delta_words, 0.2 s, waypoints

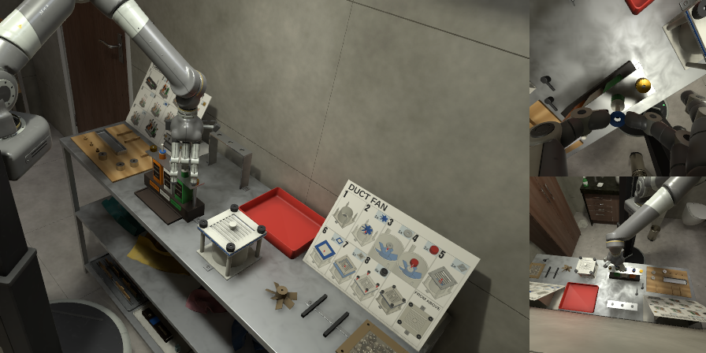R -163 779 1144, -1 100 1, 9 1 -100, 18, tips 0 -22 158, 30 100 174, 0 19 160, -30 100 174. Base. Camera 978, 7 57 82, 99 -13 0

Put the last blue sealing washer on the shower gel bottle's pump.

R down 6 near 1 tipaway 0 close 14t500502499i500500500m500496499r500500500 B500500500
